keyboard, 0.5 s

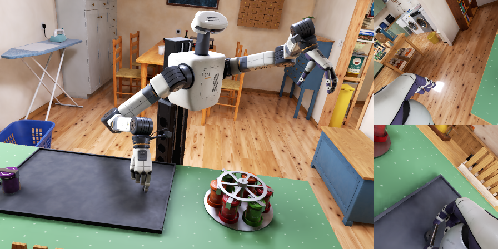R -98 653 854, 0 100 0, 18 0 -98, 24, tips 15 19 124, 16 72 125, 6 44 66, -10 41 58, -21 41 53. L 522 270 1040, 0 100 0, -75 0 66, 96, tips 15 12 123, 21 -106 124, 4 -106 125, -13 -107 122, -28 -104 102. Base. Camera 684, 4 42 91, 100 -9 0

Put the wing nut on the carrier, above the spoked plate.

R> d65 r32 s9 q9 x15 middle 0 1 -2 ring -1 1 -1 little -1 1 -2
